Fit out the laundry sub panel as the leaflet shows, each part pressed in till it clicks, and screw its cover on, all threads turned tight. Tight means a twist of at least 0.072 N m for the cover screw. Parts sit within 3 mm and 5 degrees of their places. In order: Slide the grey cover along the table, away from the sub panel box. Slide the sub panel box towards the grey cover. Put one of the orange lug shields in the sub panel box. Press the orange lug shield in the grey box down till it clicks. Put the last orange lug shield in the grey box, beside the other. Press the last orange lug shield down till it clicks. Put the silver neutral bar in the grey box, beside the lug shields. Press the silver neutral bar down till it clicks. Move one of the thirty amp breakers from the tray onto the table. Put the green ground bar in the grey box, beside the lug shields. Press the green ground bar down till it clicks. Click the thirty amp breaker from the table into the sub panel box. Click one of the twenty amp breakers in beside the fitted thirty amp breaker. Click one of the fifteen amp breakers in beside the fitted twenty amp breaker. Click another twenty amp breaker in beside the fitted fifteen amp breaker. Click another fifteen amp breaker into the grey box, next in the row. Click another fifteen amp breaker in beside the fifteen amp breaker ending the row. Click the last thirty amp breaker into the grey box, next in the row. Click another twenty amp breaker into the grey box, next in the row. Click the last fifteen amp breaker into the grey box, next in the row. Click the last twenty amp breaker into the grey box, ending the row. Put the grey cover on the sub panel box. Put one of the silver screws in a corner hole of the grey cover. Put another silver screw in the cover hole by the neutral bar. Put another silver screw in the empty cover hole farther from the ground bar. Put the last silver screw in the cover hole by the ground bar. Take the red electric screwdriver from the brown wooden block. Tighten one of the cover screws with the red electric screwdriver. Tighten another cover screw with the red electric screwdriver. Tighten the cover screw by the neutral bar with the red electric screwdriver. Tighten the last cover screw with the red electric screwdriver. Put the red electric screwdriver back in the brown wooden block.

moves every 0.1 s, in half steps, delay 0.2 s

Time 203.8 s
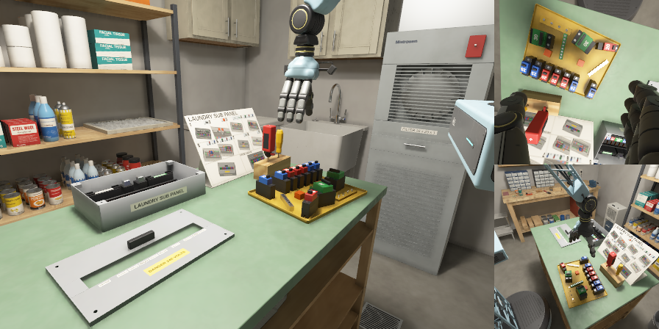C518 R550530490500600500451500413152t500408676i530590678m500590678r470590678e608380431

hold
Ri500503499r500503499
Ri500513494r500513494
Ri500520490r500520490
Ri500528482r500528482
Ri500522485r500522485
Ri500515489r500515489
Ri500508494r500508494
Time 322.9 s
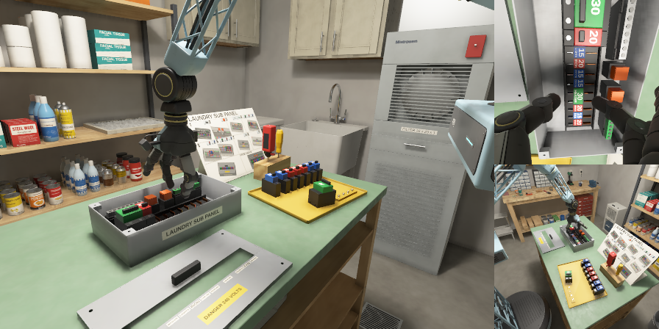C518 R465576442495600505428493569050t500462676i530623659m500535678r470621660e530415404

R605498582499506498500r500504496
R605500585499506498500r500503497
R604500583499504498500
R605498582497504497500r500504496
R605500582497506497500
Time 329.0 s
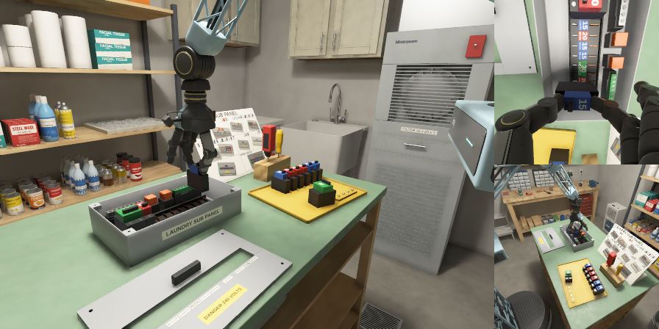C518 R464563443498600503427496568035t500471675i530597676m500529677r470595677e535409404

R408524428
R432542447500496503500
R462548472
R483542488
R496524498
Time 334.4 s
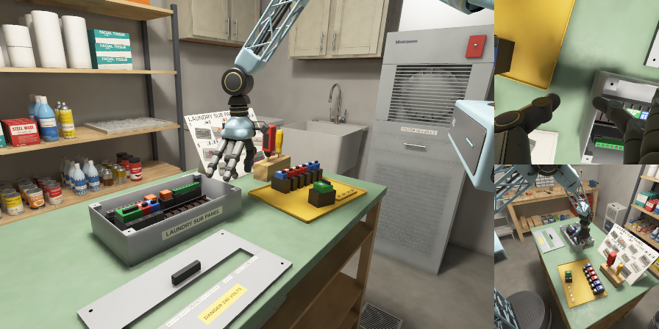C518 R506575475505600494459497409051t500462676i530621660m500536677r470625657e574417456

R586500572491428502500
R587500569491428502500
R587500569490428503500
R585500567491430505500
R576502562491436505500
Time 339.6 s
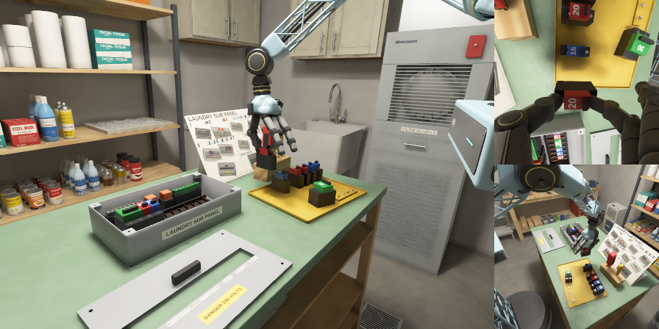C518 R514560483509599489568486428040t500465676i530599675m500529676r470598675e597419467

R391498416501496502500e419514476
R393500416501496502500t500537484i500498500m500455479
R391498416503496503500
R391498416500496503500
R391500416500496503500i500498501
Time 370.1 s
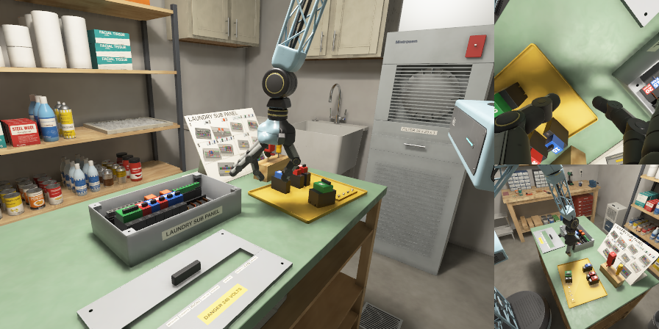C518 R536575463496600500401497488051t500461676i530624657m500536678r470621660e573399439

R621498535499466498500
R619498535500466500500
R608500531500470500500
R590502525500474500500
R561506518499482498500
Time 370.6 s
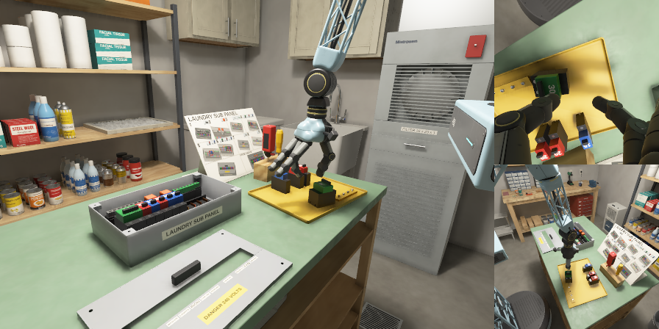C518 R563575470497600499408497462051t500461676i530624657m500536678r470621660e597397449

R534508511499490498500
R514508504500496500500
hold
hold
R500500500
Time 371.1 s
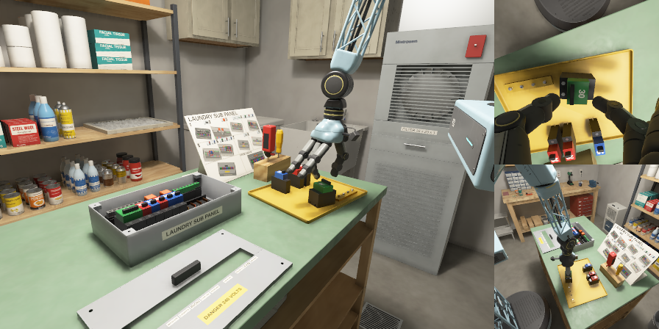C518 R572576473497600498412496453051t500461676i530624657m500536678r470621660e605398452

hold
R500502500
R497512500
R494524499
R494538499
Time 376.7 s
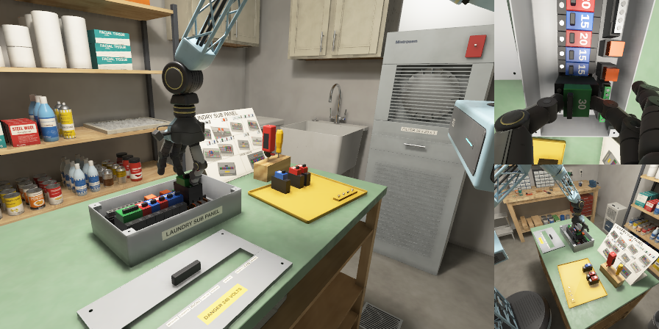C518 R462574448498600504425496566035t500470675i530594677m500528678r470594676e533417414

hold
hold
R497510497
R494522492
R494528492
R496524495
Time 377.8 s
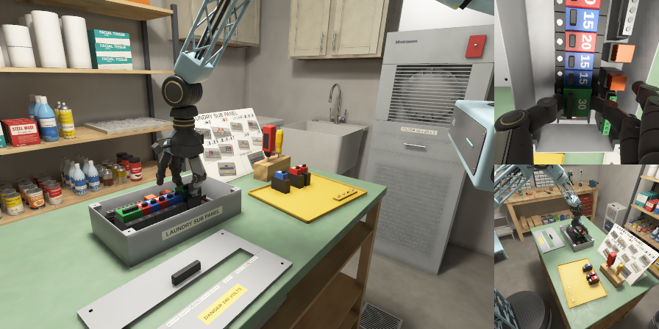C518 R461581447497600504424495565035t500470675i530594677m500528678r470594676e530423414

R500514500
R500518500
R500522500m500459481
R501524502
R500522500t500528489m500458480
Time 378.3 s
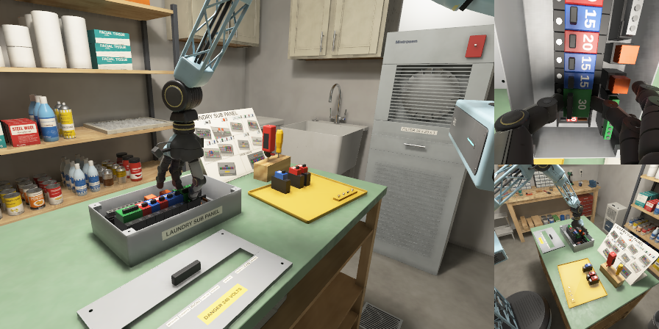C518 R461583447497600504424496565035t500470675i530594677m500528677r470594676e529424415

Rt500529489m500456479
Rt500530488m500455478
Rm500454478
R500518500t500516495m500475491
R500512500t500499500m500499500
R500506500m500500501
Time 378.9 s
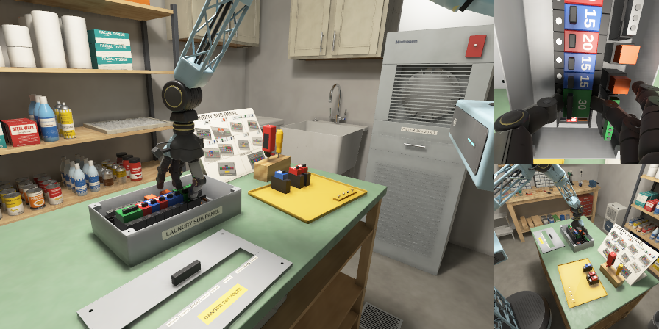C518 R461583447498600503424496565035t500470675i530594677m500528677r470594676e529425415

R502502499m500501500
R502498499t500499500
R502496499i500502499m500501499r500502499
R500492500t500495500i500504498m500505499r500504498
R500486500t500492501i500516491m500507500r500517491
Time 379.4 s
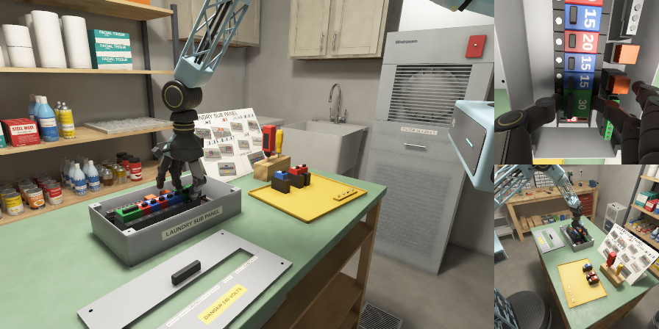C518 R461583447497600504424496565040t500468675i530595677m500531678r470595676e529424415

R503478503500498500500t500495501i500516491m500504501
R509472505502492499500i500516490m500502501r500518489
R524472517500478497500i500514490r500513491
R540478527497462497500i500512491r500511492
R558486543496448495500i500509493r500508494
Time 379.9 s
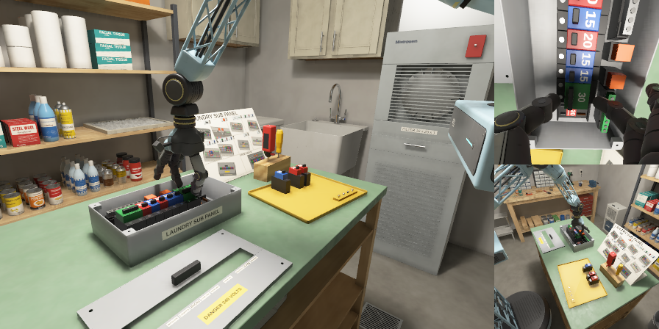C518 R463578448498600504420495560051t500462676i530614665m500537678r470615664e532420415

R568492553496436495500i500506495r500505496
R575496555496430495500r500503497
R578498558496428495500
R581500558495428497500
R578500558495428497500
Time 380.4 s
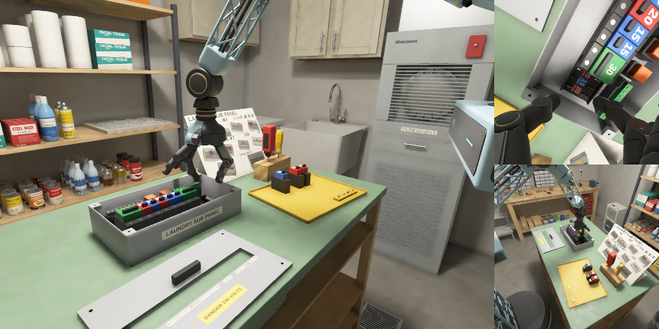C518 R480575460500600501400500509051t500462676i530624658m500537678r470624658e546416432

R578500558495428497500
R577498556495426497500
R578498558493426498500
R579500557493428498500
R578500558492428499500
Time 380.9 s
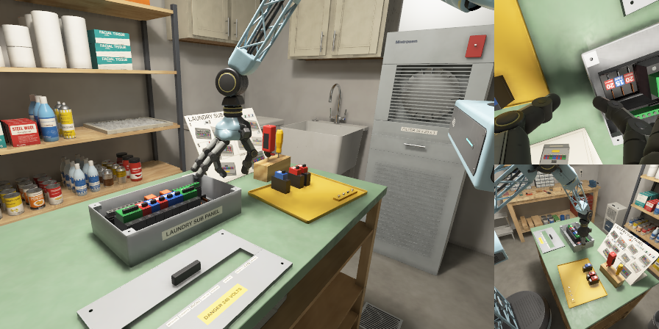C518 R499575474503600498416501446051t500462676i530624657m500537678r470624657e565416450

R577500556493428501500
R578498558493428501500
R579500557493428501500
R577500556491428502500e591526552
R577500556491428502500e593528548
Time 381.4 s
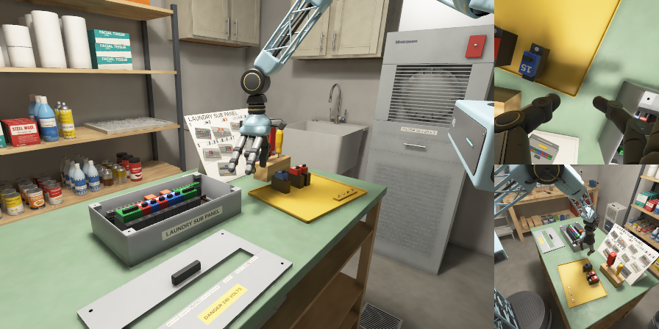C518 R520575489505600494465496406051t500462676i530624657m500537678r470624657e587420464

R578498558491428502500
R578498558491428502500
R577500556490428503500
R575502555490430503500
R566502549491438505500
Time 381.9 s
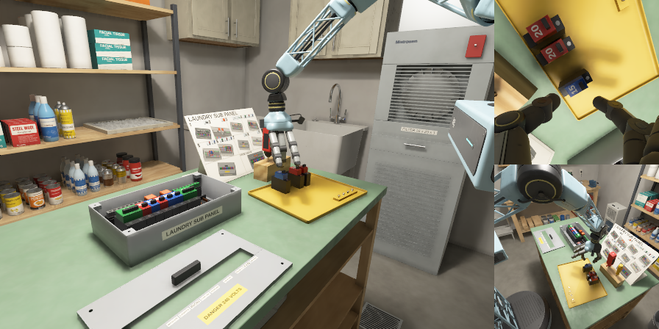C518 R539575503508599490528488405051t500462676i530624657m500537678r470624657e610427474

R554502538493448503500
R540504527494462502500
R524508517498478501500
R510508510500490500500
hold
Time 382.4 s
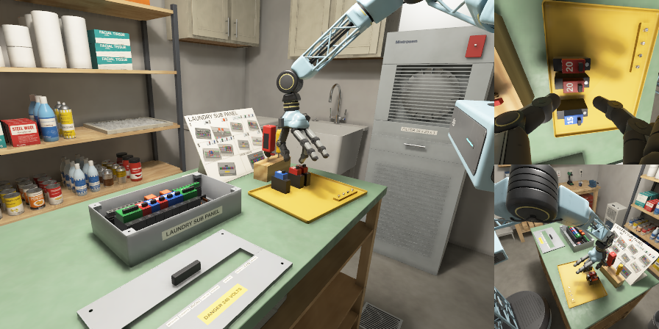C518 R552576512510599488564484425051t500462676i530624657m500537678r470624657e623433478

hold
hold
R503512500
R504524502
R504540502
R501544502
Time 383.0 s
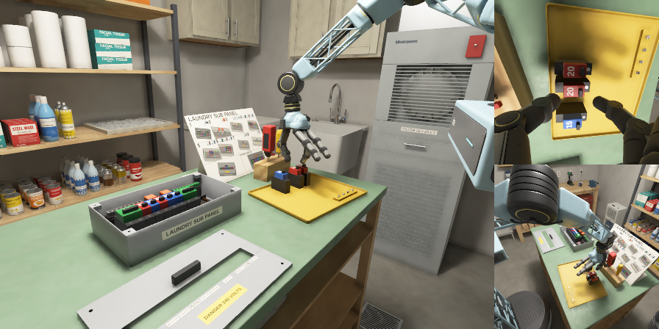C518 R553577513510599488565484426051t500462676i530624657m500537678r470624657e622434479

R500534500e499528511
R500518500e503518507
R502508499e503506503
R500502500
hold
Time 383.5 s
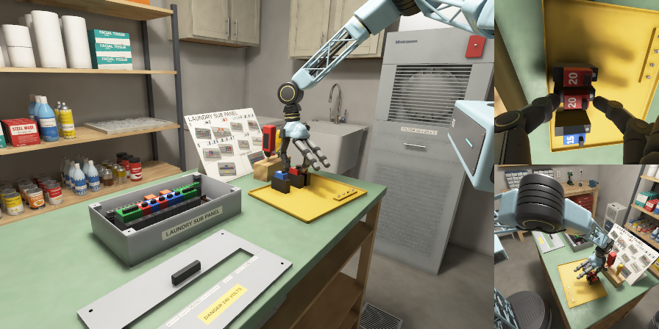C518 R553585513511599488565484426051t500462676i530624657m500537678r470624657e622440481

Rt500501500m500498500
Rt500504500m500494500
Rt500508500m500491500
Rt500506500m500495500
Rt500499500m500499500
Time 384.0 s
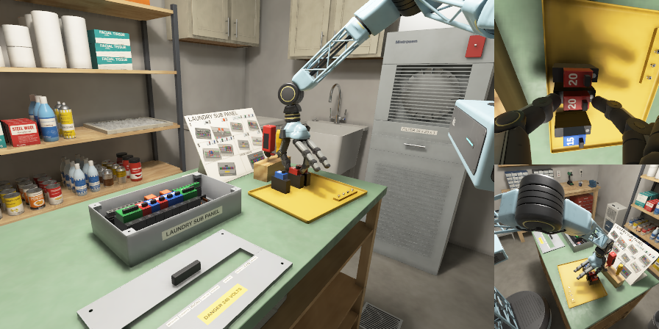C518 R553586513510599488565484426044t500465676i530624657m500532678r470624657e622439481

Rt500512497i500497502m500480494r500497503
Rt500525491i500494505m500461483r500494505
Rt500535485i500492506m500449473r500493506
R500496500i500492506m500452475r500492506
R500484500t500537485i500492506r500492506
R500470500i500492505m500455478r500492506
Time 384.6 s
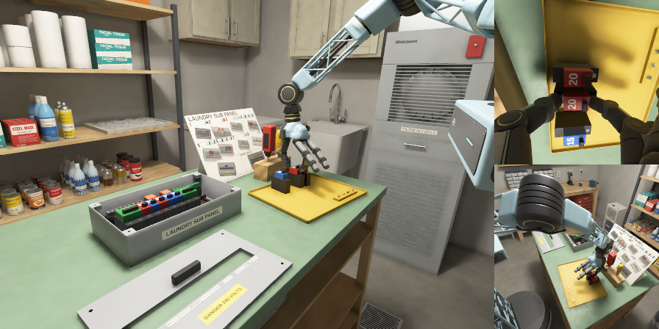C518 R553586513510599489565485426039t500464676i530618662m500527676r470619662e622439481

R500462500i500492505r500492505
R499464498i500492505r500492505
R500478500i500493504r500492505
R502490499i500493504m500455479r500492505
Ri500493504r500492505
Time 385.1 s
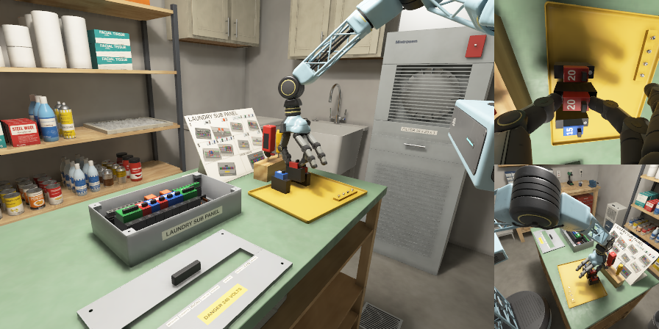C518 R553578513510599489565485426039t500464676i530606670m500527676r470607670e623434479

Rt500538484r500493504
Ri500495503
R500492500i500495503
R500476500
R499452498
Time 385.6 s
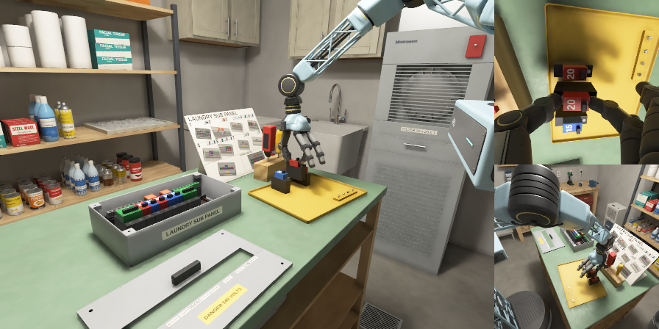C518 R553578513510599488565484426039t500464676i530598675m500527676r470597676e623434479

R497430497
R476430483
R440450461498498501500
R410476439500496503500e451488491
R396492430501494502500e438498494
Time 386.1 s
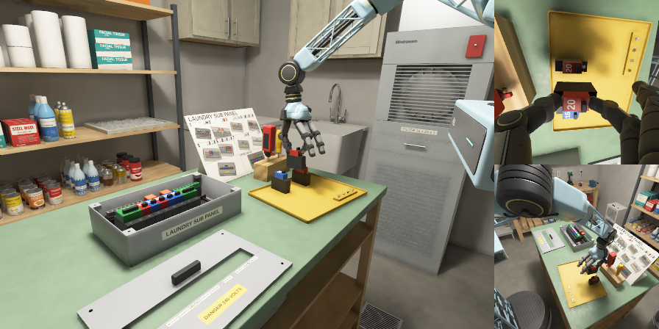C518 R548564510510599489566485426039t500464676i530595676m500527676r470597676e622425475

R398498428501494502500
R398498428501496502500
R396498430503496503500
R397498427503496503500
R398498428501494504500
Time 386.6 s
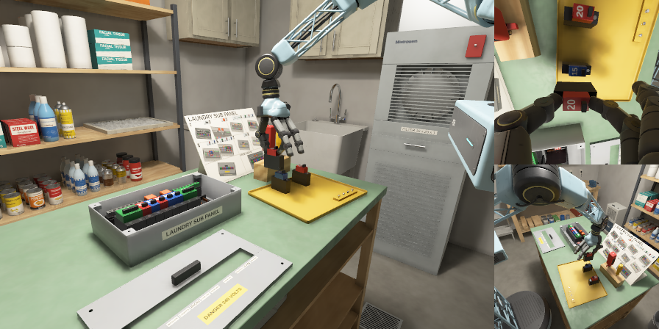C518 R525563494509599490568486428039t500464676i530595676m500527676r470597676e604425472

R398498428
R398500428501496504500e425516484
R397500427503494503500m500456480r500499500e425516481
R398498428503494503500e423518478
R399498430503496503500e420514472
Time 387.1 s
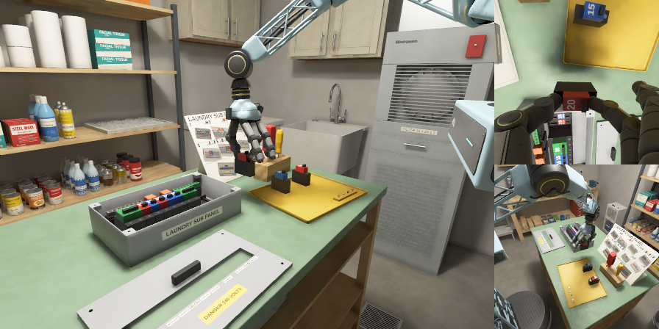C518 R499563476507599492572489431039t500464676i530595676m500527676r470597676e585428468

R399502430503496503500r500499500e419520470
R399506430503494503500e419526470
R418522443
R452546467
R486558489
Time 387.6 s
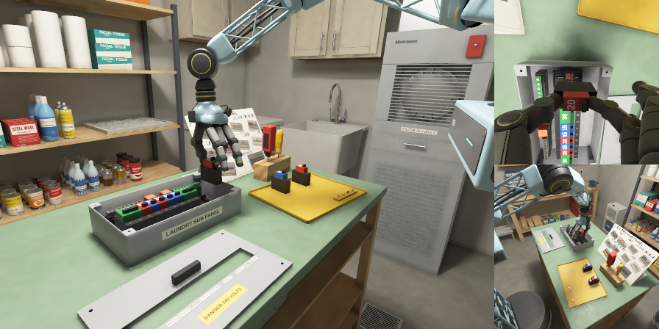C518 R473564458506600494575492434039t500464676i530595676m500527676r470595676e565434461

R499546498
R501524502
hold
hold
hold
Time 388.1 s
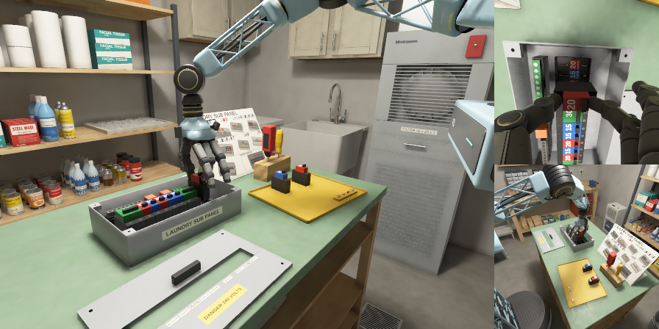C518 R469574455505600494575492434039t500464676i530595676m500527676r470595676e560440461

R500500500
R499502498
R496512498
R492522496t500538483m500456481
R492526496
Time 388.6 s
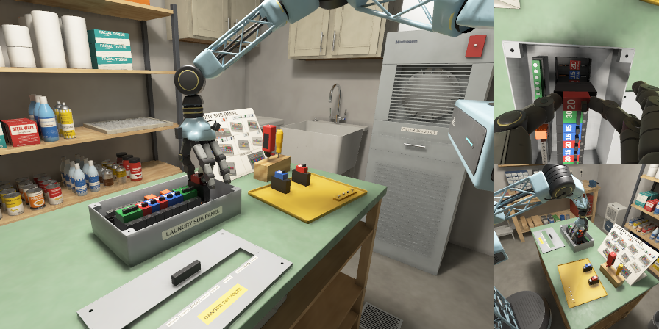C518 R469575455505600494575492434039t500464676i530595676m500527676r470595676e560440461

R493524495
R497520497
R500518497
R502514499
R502514499
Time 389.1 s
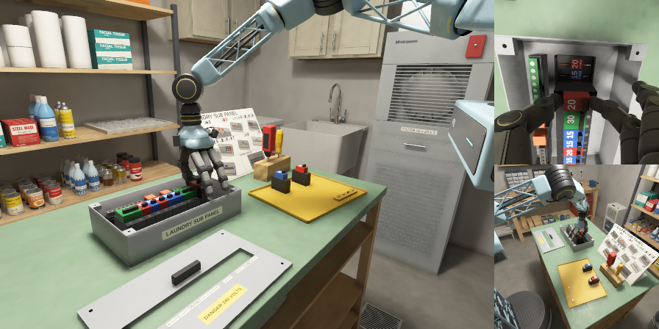C518 R467581455505600494575492435036t500466675i530595677m500526676r470595676e557444461

R500514500t500532486m500454477
R500518500
R501522502
R501526502t500530488m500451474
R503526500
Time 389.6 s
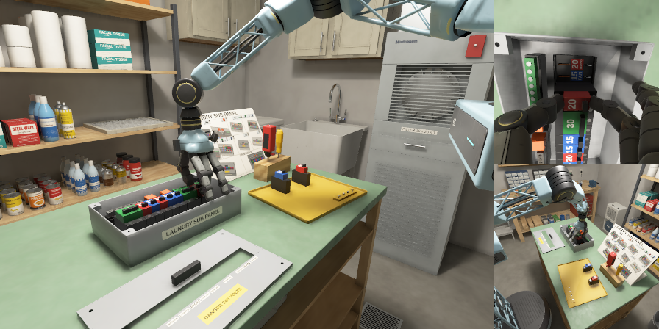C518 R467583454505600494575492435034t500470673i530595676m500528677r470595676e556446461

hold
hold
R503518500t500515496m500473491
R503512500t500499500m500499500
R503506500m500500501
R503502500
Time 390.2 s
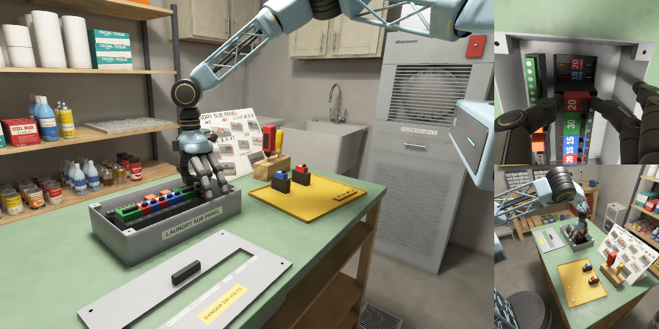C518 R467583454506600494575491435036t500470673i530595676m500529677r470595676e556446461

R503500500t500499500m500499500
R503498500m500500499
R503492500t500496500i500502499m500504499r500502499
R503484500t500497501i500507496r500510495
R505474503501506502500t500495501i500511494m500504500
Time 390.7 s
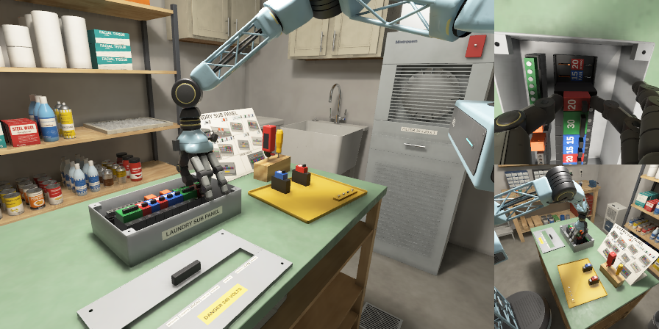C518 R467583454506600494575492435041t500467674i530595677m500531677r470595676e556445461

R511470507501514502500t500497501i500515492r500514492e520474502
R523474515503530500500t500498501i500515491m500502501r500515491e524468501
R535480523504544499500t500499501i500515490r500516489e526462500
R545488527504560499500t500499501i500513490r500513491
R552494532504568499500i500510492r500509493
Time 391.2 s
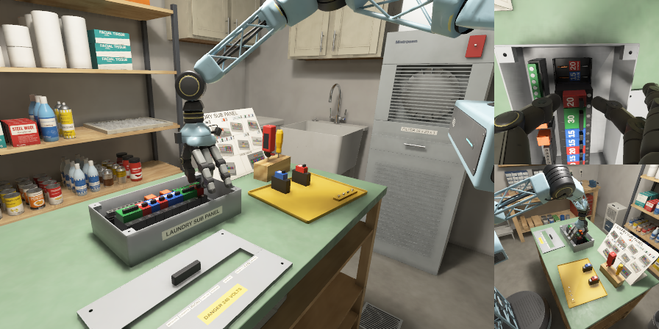C518 R470577457504600495565494424049t500463675i530611667m500535678r470613666e561438461

R557498536504572499500i500506495
R557498536504574499500i500504497r500502498
R555498536506574501500r500501499
R556498534506574501500
R556498534504572502500r500503497
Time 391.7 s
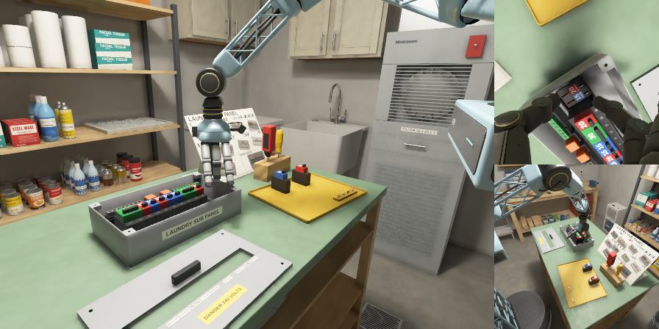C518 R485576466501600498503498400051t500462675i530625657m500536678r470622659e566426458

R557498536503572500500
R556500537501572502500
R556500534503572503500
R555498536503574503500r500504496
R556498534503574503500e511474486
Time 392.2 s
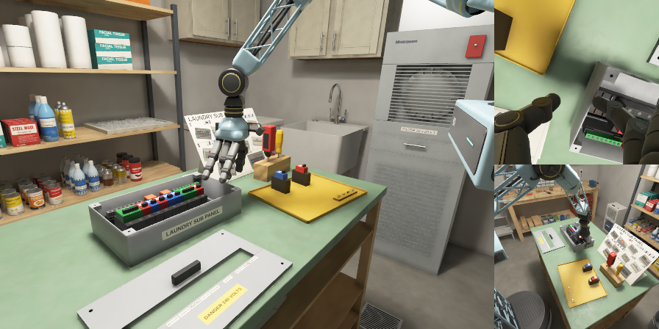C518 R498576474499600500447499415051t500462675i530625657m500536678r470622659e570417454

R557498536503572503500
R559500537503572503500
R556496537501572504500
R556498534501572504500
R557498536499572506500
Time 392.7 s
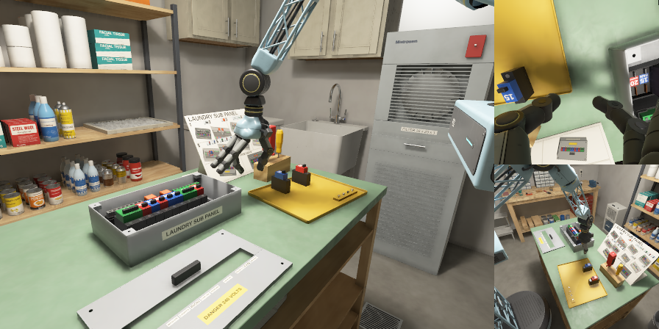C518 R512575483497600504406498465051t500462675i530625657m500536678r470622659e573410450

R556500534499572506500
R556500537499572506500
R556500534499572506500
R556498534499572508500
R552498532499568508500
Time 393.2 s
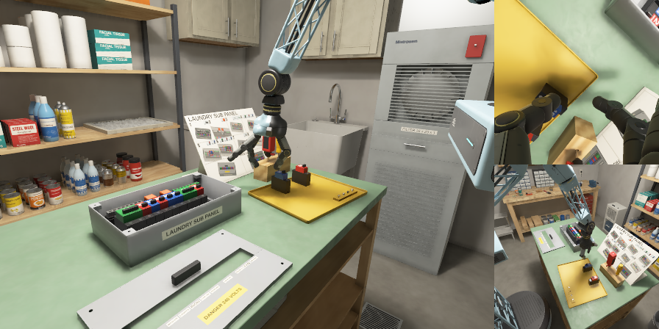C518 R526575492494600506404493528051t500462675i530625657m500536678r470622659e575407448

R545502527499558506500
R535504521498544504500
R520506512500528503500
R513506510501516502500
R505506503
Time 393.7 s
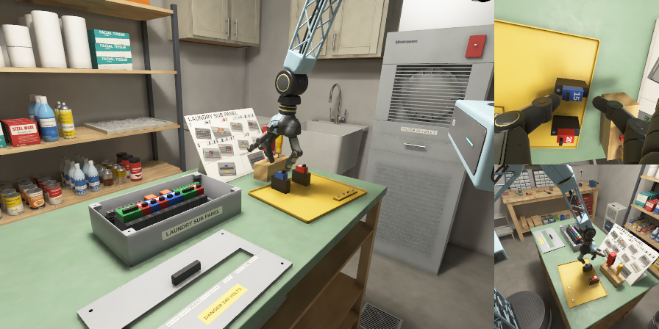C518 R537575499492599508431488571051t500462675i530625657m500536678r470622659e578406449

R500502500500502500500
hold
hold
hold
R499512498
